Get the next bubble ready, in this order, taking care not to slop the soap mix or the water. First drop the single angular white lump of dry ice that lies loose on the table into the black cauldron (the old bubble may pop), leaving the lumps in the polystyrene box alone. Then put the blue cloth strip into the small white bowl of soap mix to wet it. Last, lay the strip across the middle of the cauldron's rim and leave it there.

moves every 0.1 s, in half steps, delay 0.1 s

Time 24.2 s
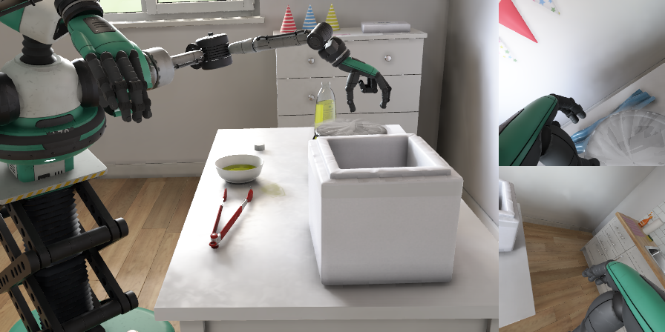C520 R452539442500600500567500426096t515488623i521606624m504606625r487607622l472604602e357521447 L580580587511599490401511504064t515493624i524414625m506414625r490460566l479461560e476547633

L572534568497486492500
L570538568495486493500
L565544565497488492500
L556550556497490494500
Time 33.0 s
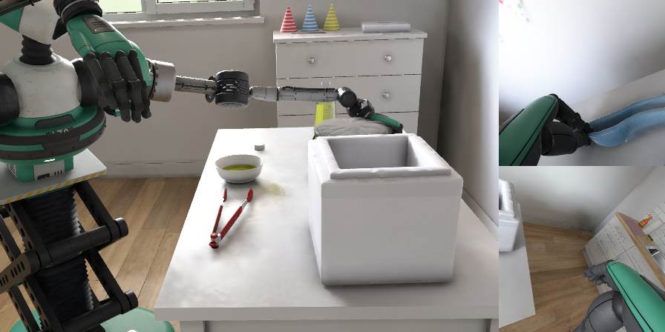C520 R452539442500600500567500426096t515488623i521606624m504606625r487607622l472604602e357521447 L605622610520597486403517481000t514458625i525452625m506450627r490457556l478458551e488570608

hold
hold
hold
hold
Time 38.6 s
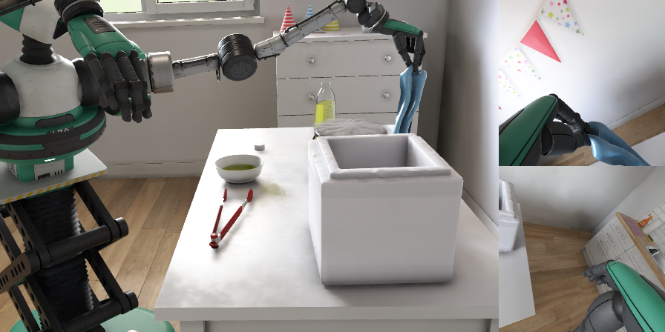C520 R452539442500600500567500426096t515488623i521606624m504606625r487607622l472604602e356521447 L605553580524597496403524495000t515459626i525451625m508450627r490456556l478458550e493545594

hold
L493492483500504502500
L486484464502508502500
L480472438502510502500
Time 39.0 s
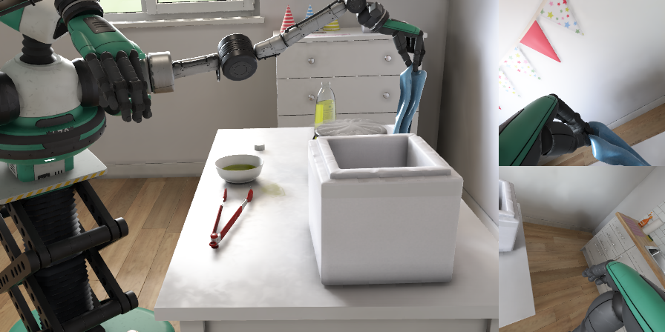C520 R452539442500600500567500426096t515488623i521606624m504606625r487607622l472604602e356521447 L604553579523597496403523496000t515459626i525451625m508450627r490456556l478458550e493545594

L474466423502512502500
L466460412503516504500
L457458412505520503500t502473489i495512495l500500501
L445462424505526503500t503469487i494514494m496516491e500500500
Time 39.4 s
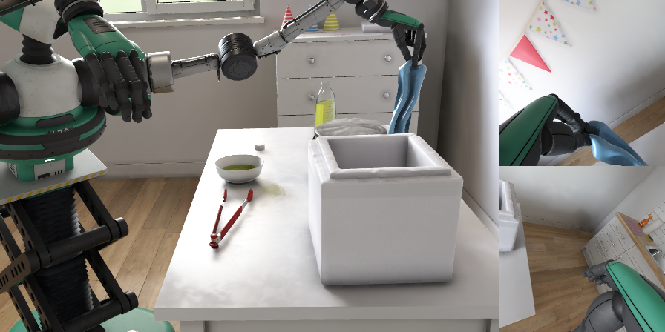C520 R452539442500600500567500426096t515488623i521606624m504606625r487607622l472604602e357521447 L599546564522598496403522506000t515459626i525451625m508450627r490456556l478458550e493544589

L432468444505530505500t503473489i495512495m496514492e500508522
L420476470505534507500t503469487i494513494m496516491
L411482490507538507500t504465484i493514493m496518489
L408490507508538509500t504461481i492516492m495519488
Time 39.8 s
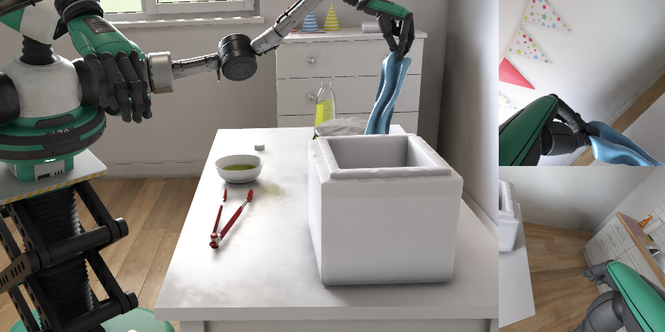C520 R452539442500600500567500426096t515488623i521606624m504606625r487607622l472604602e357521447 L587540551519598496405519524000t515459626i526452625m508450627r490456556l478458551e493546592

L408494517506538509500t505458478i492518491m496521486
L407496527506538509500t507455475i493522489m496523485
L406498535508538509500
L405500540508538509500t507455475
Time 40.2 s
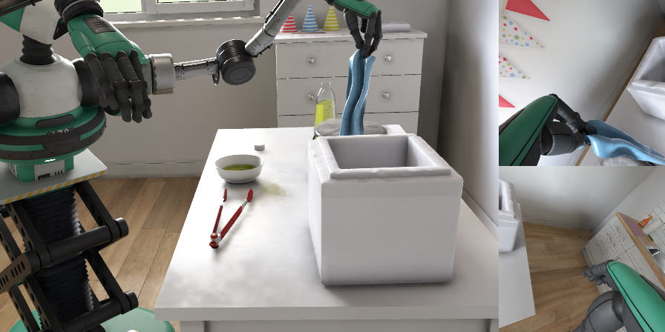C520 R452539442500600500567500426096t515488623i521606624m504606625r487607622l472604602e357521447 L565538553512599497416512552000t514458626i524451625m506449627r490456556l478458551e491550605

L405500540506538509500
L405500540506538509500
L405500540508538509500
L403502540508538509500
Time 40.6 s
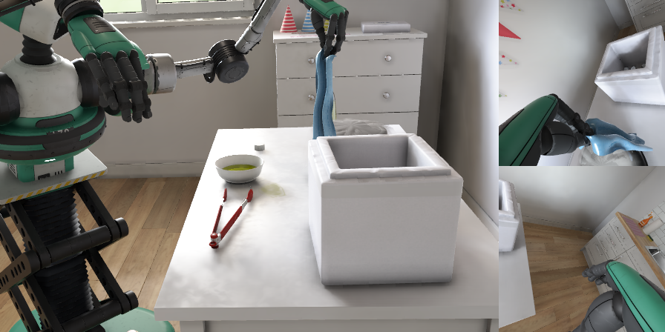C520 R452539442500600500567500426096t515488623i521606624m504606625r487607622l472604602e357521447 L545539561507600500433505574000t513458626i525452625m507449627r490456556l478458551e485551620

L405502540507538507500
L411500537505536507500e447474561
L418500533505534507500
L437500526503526508500
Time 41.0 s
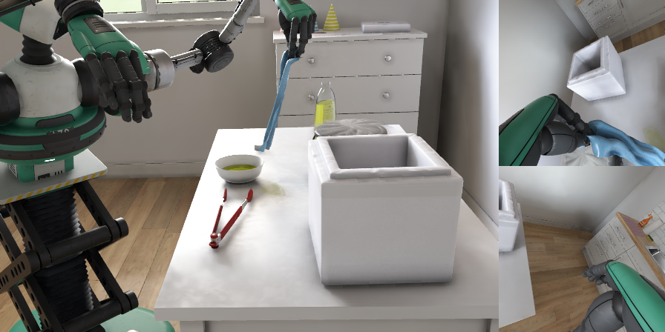C520 R452539442500600500567500426096t515488623i521606624m504606625r487607622l472604602e357521447 L526540569504600505455497589000t513458625i524452625m507449627r490456556l478458551e473546635

L456500517503518506500
R500500500 L477498510
Lt507458478i493518491m497522486
Lt506465484i494515493m497518489r500500499l500500499
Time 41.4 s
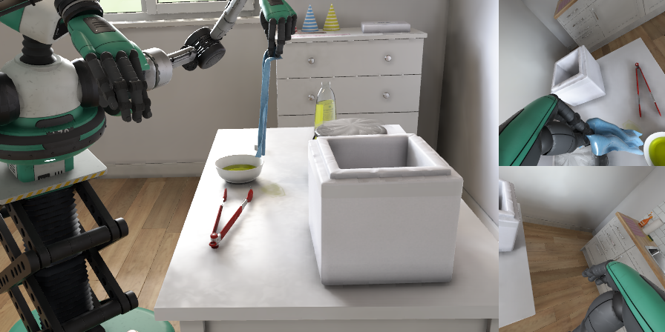C520 R452539442500600500567500426096t515488623i521606624m504606625r487607622l472604602e357521447 L515540573502600507468494594000t513458625i524452625m507449627r490456556l478458551e468544640

Lt504474490i496511495m498515492r500500498l500499499
Lt504476491i496510496m498514493r500500499
Lm498514492l501500500
hold
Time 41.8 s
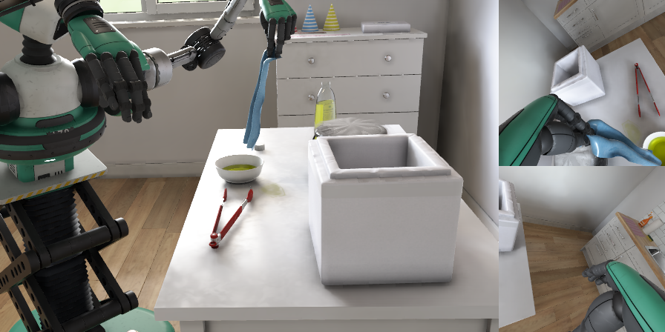C520 R452539442500600500567500426096t515488623i521606624m504606625r487607622l472604602e357521447 L516540573501600507467494594000t514458626i526452625m508449628r490456555l477458550e468544640

hold
hold
hold
hold
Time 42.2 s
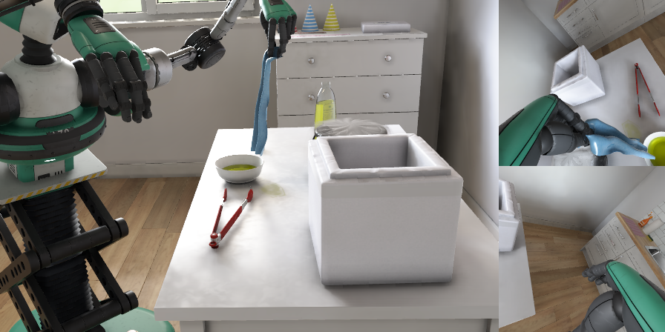C520 R452539442500600500567500426096t515488623i521606624m504606625r487607622l472604602e357521447 L516540573501600507467494594000t512457625i524451625m501450627r490456555l478458550e468544640

hold
hold
hold
hold
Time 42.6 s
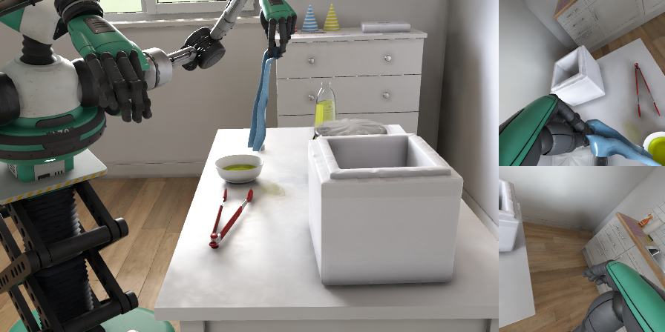C520 R452539442500600500567500426096t515488623i521606624m504606625r487607622l472604602e357521447 L516540573501600507467494594000t512457625i524451625m501450627r490456555l478458550e468544640

hold
hold
hold
hold
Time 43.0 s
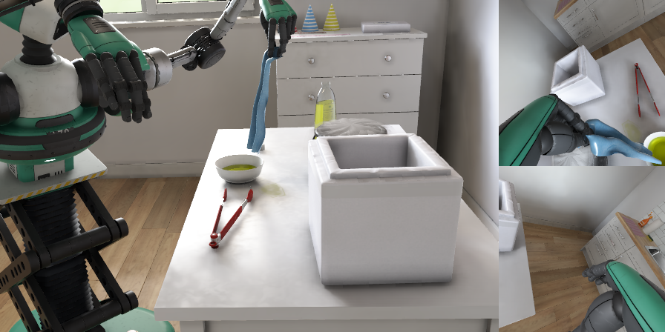C520 R452539442500600500567500426096t515488623i521606624m504606625r487607622l472604602e357521447 L516540573501600507467494594000t512457625i524451625m501450627r490456555l478458550e468544640

hold
hold
hold
hold
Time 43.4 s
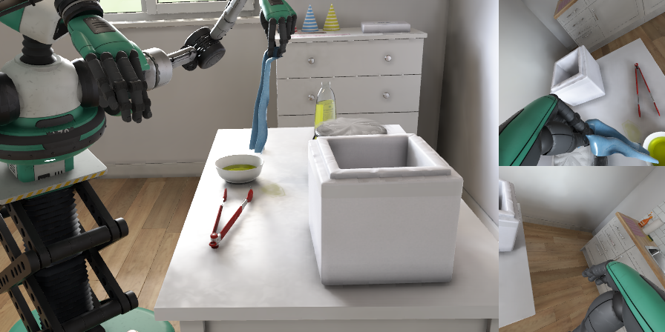C520 R452539442500600500567500426096t515488623i521606624m504606625r487607622l472604602e357521447 L516540573501600507467494594000t512457625i524451625m501450627r490456555l478458550e468544640

hold
hold
hold
hold
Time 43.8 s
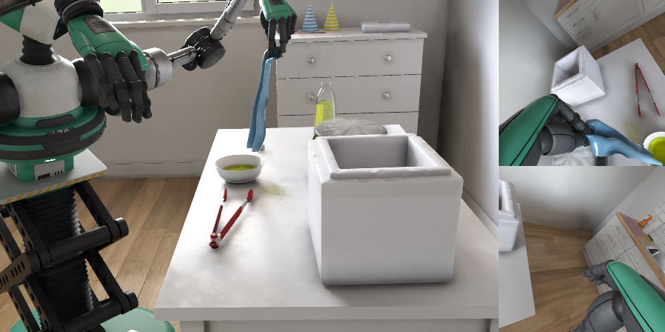C520 R452539442500600500567500426096t515488623i521606624m504606625r487607622l472604602e357521447 L516540573501600507467494594000t512457625i524451625m501450627r490456555l478458550e468544640

hold
hold
hold
hold
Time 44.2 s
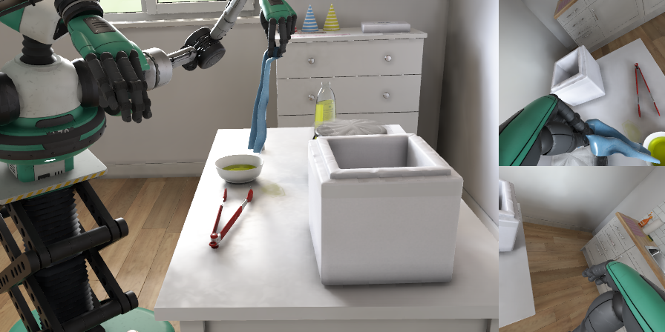C520 R452539442500600500567500426096t515488623i521606624m504606625r487607622l472604602e357521447 L516540573501600507467494594000t512457625i524451625m501450627r490456555l478458550e468544640

hold
hold
hold
hold
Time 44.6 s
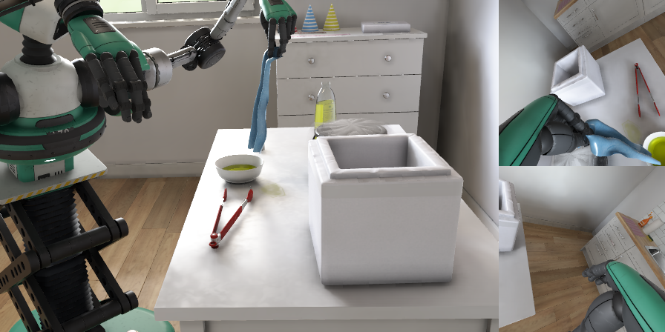C520 R452539442500600500567500426096t515488623i521606624m504606625r487607622l472604602e357521447 L516540573501600507467494594000t512457625i524451625m501450627r490456555l478458550e468544640

hold
hold
hold
hold
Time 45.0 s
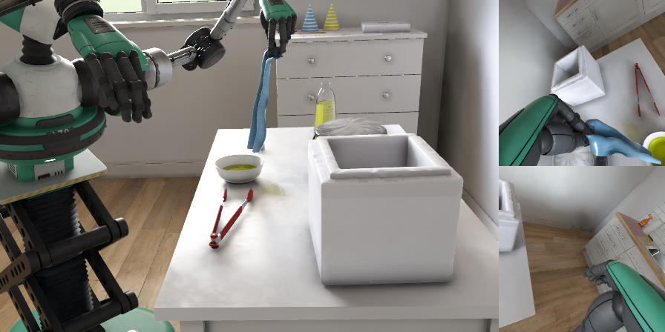C520 R452539442500600500567500426096t515488623i521606624m504606625r487607622l472604602e357521447 L516540573501600507467494594000t512457625i524451625m501450627r490456555l478458550e468544640

L484506501
L468512501
L456516501
L453520499
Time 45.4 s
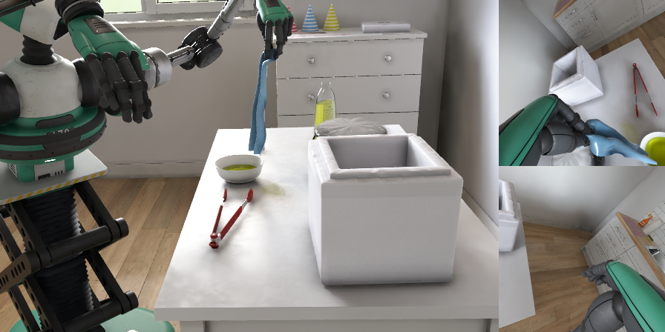C520 R452539442500600500567500426096t515488623i521606624m504606625r487607622l472604602e357521447 L514541573501600507467494594000t512457625i524451625m501450627r490456555l478458550e465543643

L464534500
L478546500t505472489i495513495m503514492l500500501
L488552504t505476491i496511495m504512493
L497556507
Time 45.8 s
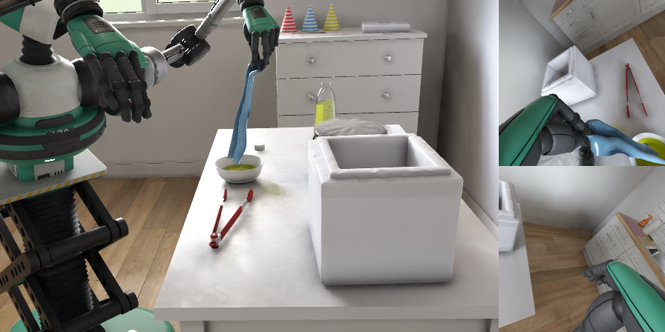C520 R452539442500600500567500426096t515488623i521606624m504606625r487607622l472604602e357521447 L505548573501600507467494594000t512457625i523451625m502450627r490456555l478458550e455543649

L502560512
L505562515
L505564521i496512495
L506566523
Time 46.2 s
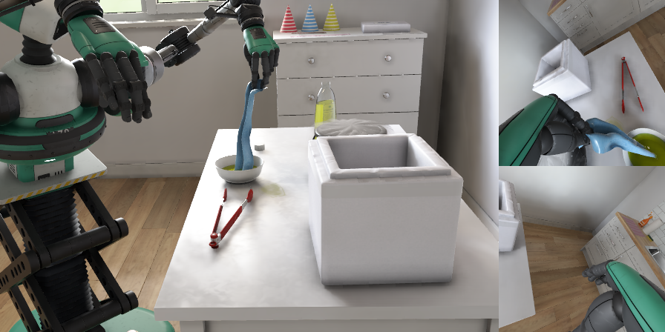C520 R452539442500600500567500426096t515488623i521606624m504606625r487607622l472604602e357521447 L505559575501600507467494594000t513457625i525450626m501450627r490456555l478458551e447543652

L506566523
L506566523
L507564519
L506564515
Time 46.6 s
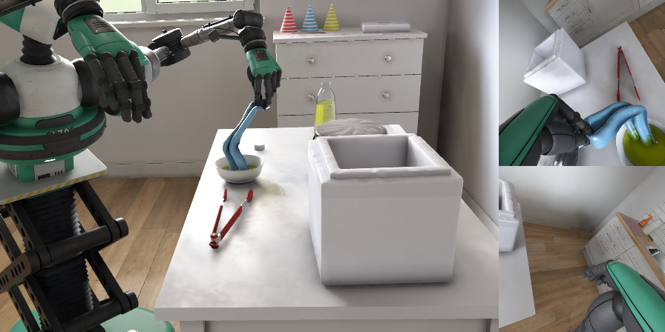C520 R452539442500600500567500426096t515488623i521606624m504606625r487607622l472604602e357521447 L506575580500600507467494594000t513457625i525450626m501451627r490456555l478458551e440544655

L506564509
L507562507
L507560503
L504560501e502508500
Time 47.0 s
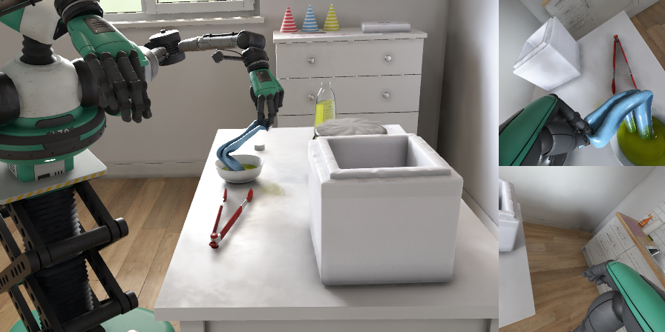C520 R452539442500600500567500426096t515488623i521606624m504606625r487607622l472604602e357521447 L507587582500600507467494594000t513457625i525450626m501451627r490456555l478458551e438545656

L498558500
L490552500
L478544500
L469536499
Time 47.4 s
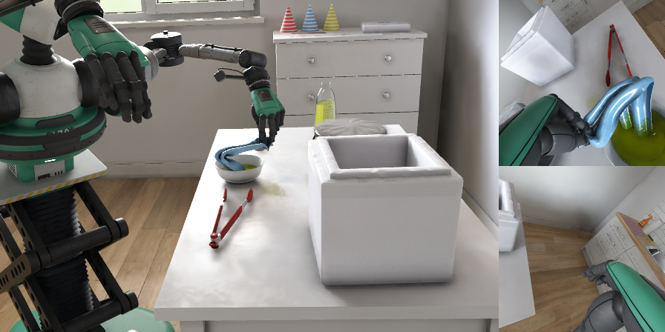C520 R452539442500600500567500426096t515488623i521606624m504606625r487607622l472604602e357521447 L508600582500600507467494594000t513457625i525450626m501451627r490456555l478458551e437546656

L465530499
L467528499
L474530500502502500500
L478530500
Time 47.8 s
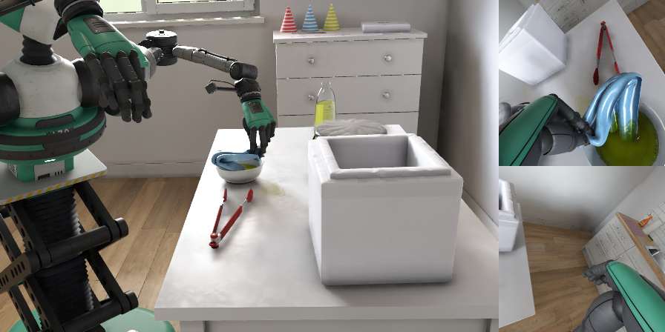C520 R452539442500600500567500426096t515488623i521606624m504606625r487607622l472604602e357521447 L501608582501600507467494594000t513457625i525450626m501451627r490456555l478458551e433545657

L482528501500500500500
L486524500
L492514499
hold
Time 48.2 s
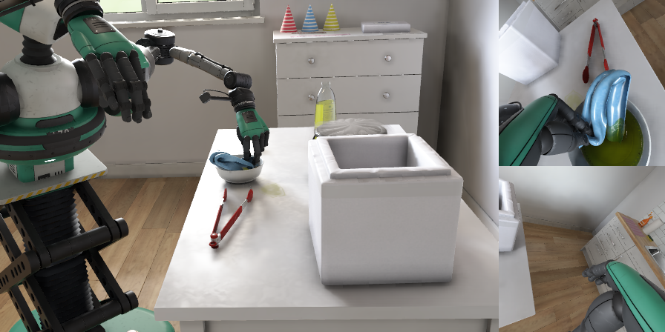C520 R452539442500600500567500426096t515488623i521606624m504606625r487607622l472604602e357521447 L497614582501600507468494594000t513457625i525450626m501451627r490456555l478458551e431544657

L498500500
hold
hold
hold
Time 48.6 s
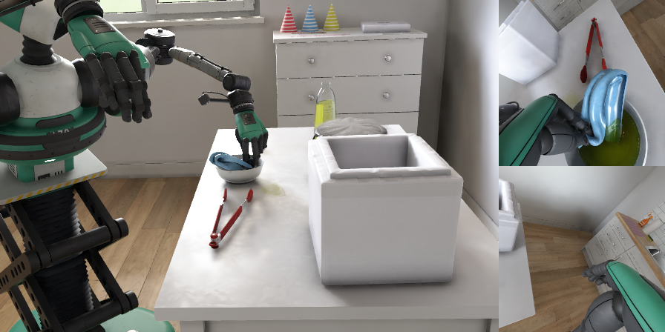C520 R452539442500600500567500426096t515488623i521606624m504606625r487607622l472604602e357521447 L496615582501600507468494594000t513457625i525450626m501451627r490456555l478458551e431544657

hold
hold
hold
L500480500
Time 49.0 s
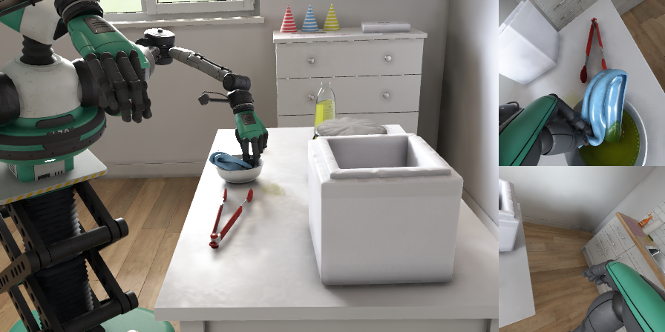C520 R452539442500600500567500426096t515488623i521606624m504606625r487607622l472604602e357521447 L496615582501600507468494594000t513457625i525450626m501451627r490456555l478458551e431544657

L500462500e490506502
L500448500
L500442500
L500440500
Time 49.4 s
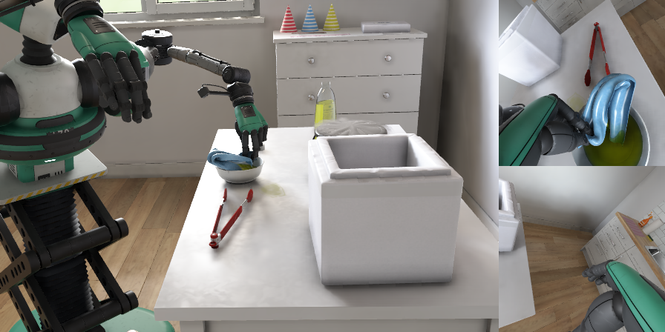C520 R452539442500600500567500426096t515488623i521606624m504606625r487607622l472604602e357521447 L496608582501600507468494594000t513457625i525450626m501451627r490456555l478458551e429544657

L500438502
L503434504
L503428504t504475490i495513495m503513493
L503422504t505471487i495515493m503515491
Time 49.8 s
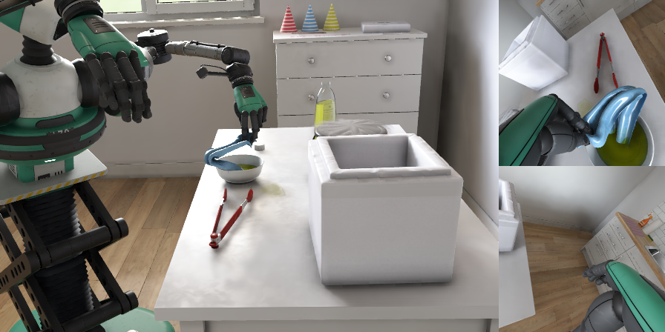C520 R452539442500600500567500426096t515488623i521606624m504606625r487607622l472604602e357521447 L497595583501600507468494594000t513457625i525450626m501451627r490456555l478458551e428544657

L503418504t505467485i494517493m501517490e512504500
L505418505t505463481i495521490m498520487
L505418505t506458478i496523489m497521486
L505418505t506455475i492523488m496523484
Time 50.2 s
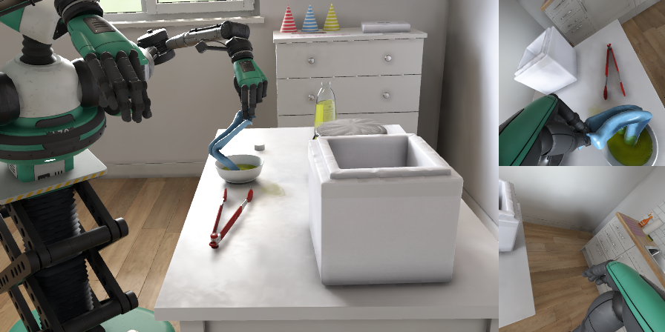C520 R452539442500600500567500426096t515488623i521606624m504606625r487607622l472604602e357521447 L497578583501600507468494594000t515458626i524450626m507449628r490456555l478458551e430544657

L503422504
L503436504i491522489
L503454504
L500474502t506458478i492520490m497522486
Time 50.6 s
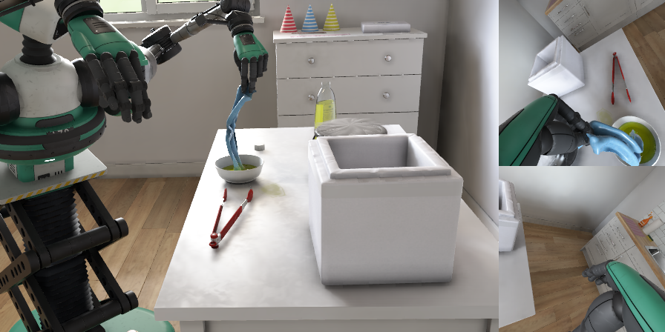C520 R452539442500600500567500426096t515488623i521606624m504606625r487607622l472604602e357521447 L498562584501600507468493594000t515457626i525450626m507449627r490456555l478458551e434542656

Lt504465484i493516493m497518489l500500499
Lt503474490i495512495m498514492r500500499
Lt503476491m498513492
Li495511495l501500500
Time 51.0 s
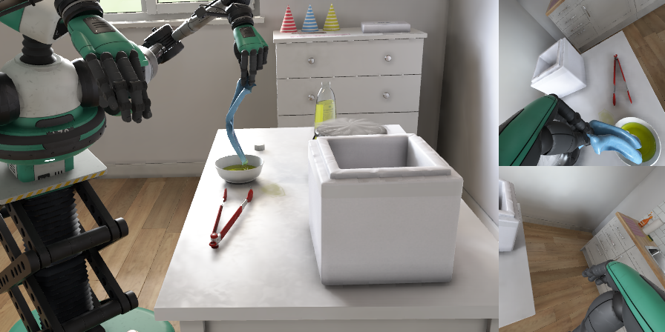C520 R452539442500600500567500426096t515488623i521606624m504606625r487607622l472604602e356521447 L498559585501600507468493594000t515458626i526451625m507449628r490456555l477458550e435542656

Lr500500501
Lm496514492
hold
hold
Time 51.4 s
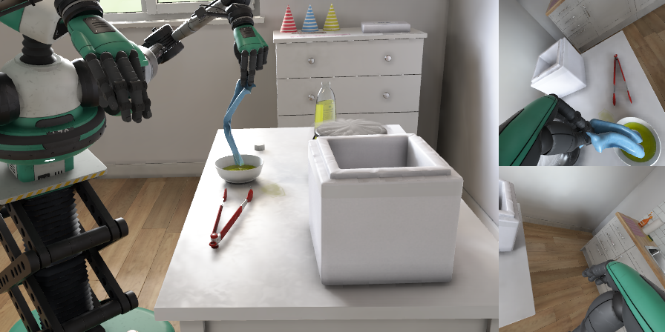C520 R452539442500600500567500426096t515488623i521606624m504606625r487607622l472604602e356521447 L498559585501600507468493594000t516457626i527450626m508448628r490457555l478458550e435542656

hold
hold
hold
hold
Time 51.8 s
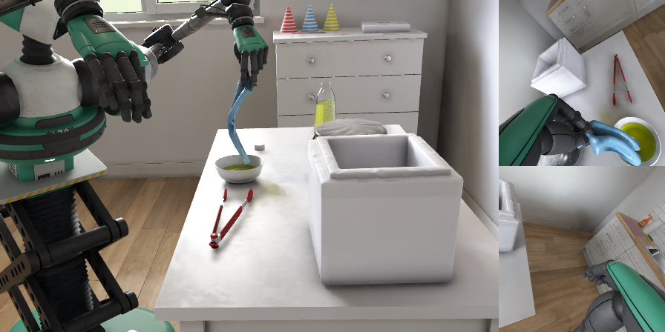C520 R452539442500600500567500426096t515488623i521606624m504606625r487607622l472604602e356521447 L498559585501600507468493594000t514457625i526451625m504449627r490456556l478458550e435542656

hold
hold
hold
hold
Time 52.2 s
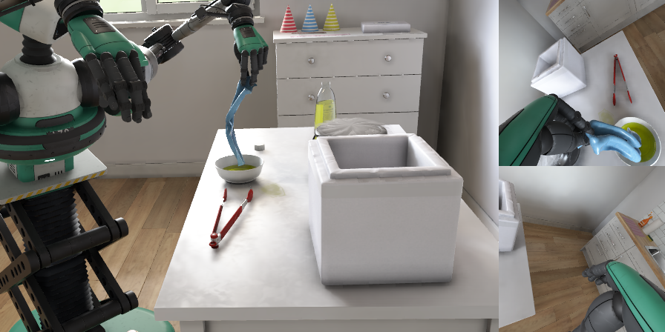C520 R452539442500600500567500426096t515488623i521606624m504606625r487607622l472604602e356521447 L498559585501600507468493594000t514457625i526451625m504449627r490456556l478458550e435542656

hold
hold
hold
hold
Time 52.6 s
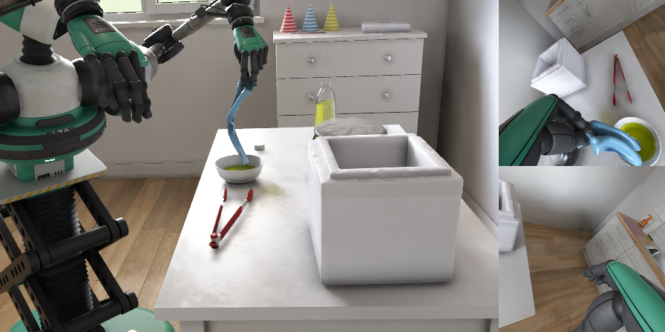C520 R452539442500600500567500426096t515488623i521606624m504606625r487607622l472604602e356521447 L498559585501600507468493594000t514457625i526451625m504449627r490456556l478458550e435542656

hold
hold
hold
hold
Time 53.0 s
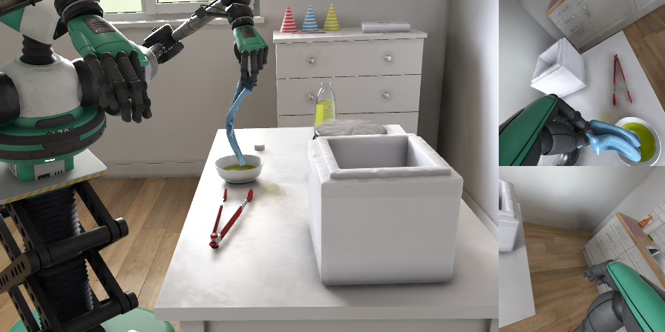C520 R452539442500600500567500426096t515488623i521606624m504606625r487607622l472604602e356521447 L498559585501600507468493594000t514457625i526451625m504449627r490456556l478458550e435542656

hold
hold
hold
hold
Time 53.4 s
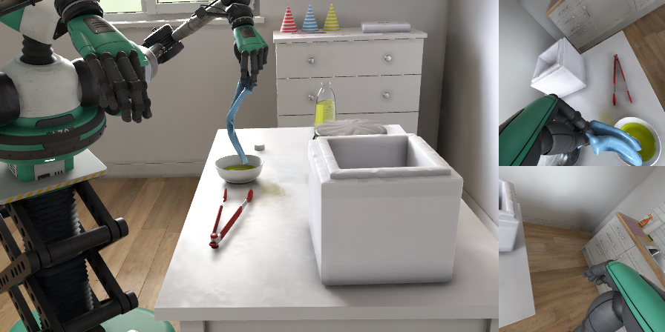C520 R452539442500600500567500426096t515488623i521606624m504606625r487607622l472604602e356521447 L498559585501600507468493594000t514457625i526451625m504449627r490456556l478458550e435542656

hold
hold
Rt505503501i500503499
Rt534524502i501513494m500508499r500503499
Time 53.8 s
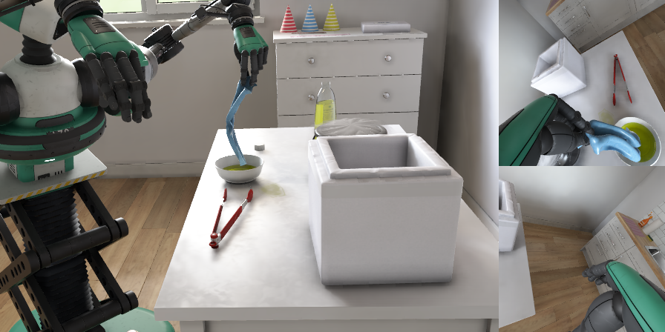C520 R452539442500600500567500426096t515488623i521606624m504606625r487607622l472604602e356521447 L498559585501600507468493594000t514457625i526451625m504449627r490456556l478458550e435542656

Rt557554489i503522488m500522494r499512496l498504497
Rt554581469i505532477m500536486r497525488l494507495
Rt517590453i505526479m500533484r496528483l491513489
Rt486568460i503515486m501521486l490516486
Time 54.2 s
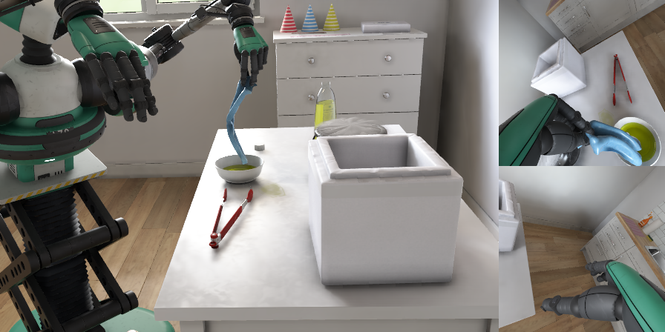C520 R452539442500600500567500426086t560520621i523621617m504621623r487614619l471605602e357521447 L498559585501600507468493594000t514457625i526451625m504449627r490456556l478458550e435542656

Ri501506493m501512489r498510492l493512489
Rt488510495i499499501m500505495l497506494
Rt496495505i494479515m499481513r500492506l499500499
Rt494480512i490447525m499431520r502452518l502478513
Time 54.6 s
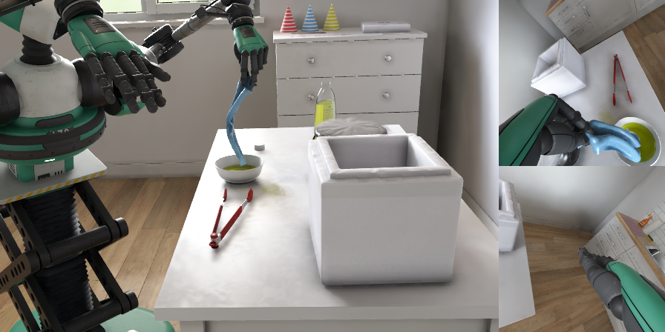C520 R452539442500600500567500426029t559601576i526638603m505651604r483639603l461620589e357521447 L498559585501600507468493594000t514457625i526451625m504449627r490456556l478458550e435542656

Rt483466511i493423519m501400489r505412497l510439511
Rt471457502i497434505m502417459r506414460l515423482
Rt470462493m502458455r505448450l513443460
Rt480475495i500488497m501490476l508478462
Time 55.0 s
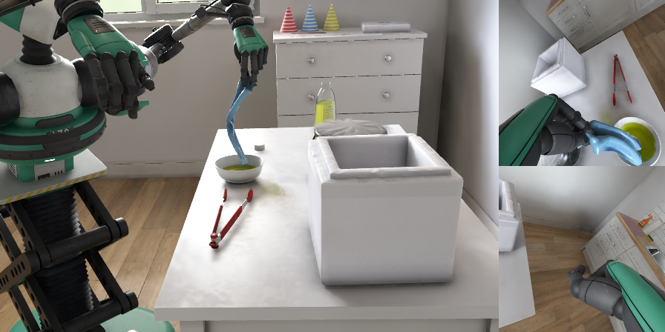C520 R452539442500600500567500426000t543571588i517561628m505553602r488554604l469562601e357521447 L498559585501600507468493594000t514457625i526451625m504449627r490456556l478458550e435542656

Rt491489497m501497492l504497483
Rt492495495m501500495r500500494l501500494
R500500502t494495496i498509503m500501496l501500496 L502500500
R508504513502496498500t494493496m500501497 L514498500
